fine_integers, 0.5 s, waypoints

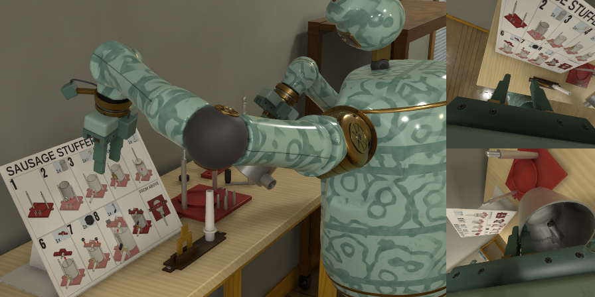R 433 -145 202, 35 57 -74, -46 -58 -67, 4. L 459 400 295, 30 -16 -94, 7 -98 19, 40. Base. Camera -365 1354 727, 49 -82 -31, -86 -51 0
43275,-14490,20172,-22971,7647,-2170,399,45941,39990,29490,29272,1401,4415,4000,0,0,0

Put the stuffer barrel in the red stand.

49508,-8416,19743,-27190,7812,25,0,45905,40034,29495,29249,1398,4422,4000,-3,-3,0
